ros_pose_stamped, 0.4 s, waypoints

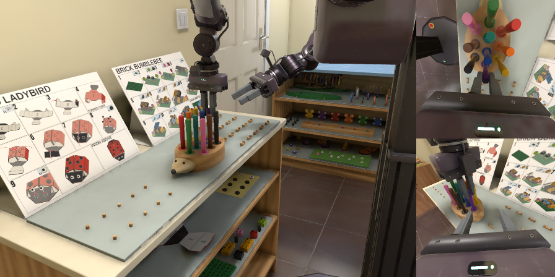R 367 -194 163, 76 50 -42, 55 -83 0, 60. L 436 -81 143, 0 0 -100, 98 -20 0, 15. Base. Camera 108 920 468, 29 -88 -36, -95 -30 -3
right_pose: {position: {x: 0.3672, y: -0.1939, z: 0.1626}, orientation: {x: -0.808, y: -0.242, z: -0.514, w: 0.155}}
right_gripper: {position: 0.0596}
left_pose: {position: {x: 0.4364, y: -0.0810, z: 0.1435}, orientation: {x: 0.774, y: 0.633, z: 0.000, w: 0.001}}
left_gripper: {position: 0.0149}
base: {forward: 0.0000, left: 0.0000, turn_left: 0.000}

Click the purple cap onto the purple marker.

right_pose: {position: {x: 0.3688, y: -0.1942, z: 0.1623}, orientation: {x: -0.808, y: -0.242, z: -0.514, w: 0.156}}
left_pose: {position: {x: 0.4362, y: -0.0792, z: 0.1425}, orientation: {x: 0.774, y: 0.633, z: 0.000, w: 0.001}}
left_gripper: {position: 0.0259}
